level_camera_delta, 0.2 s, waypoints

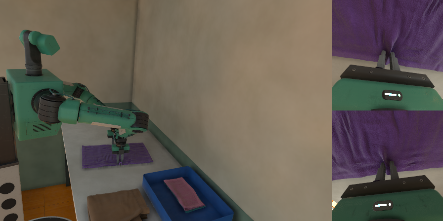R -221 873 1410, -1 100 0, 94 1 35, 14. L -301 873 1628, 0 100 -1, -94 0 -34, 14. Base. Camera 889, 3 32 95, 99 -11 0

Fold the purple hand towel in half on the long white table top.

R500503500500500500498 L499503500500500500499 B500500500
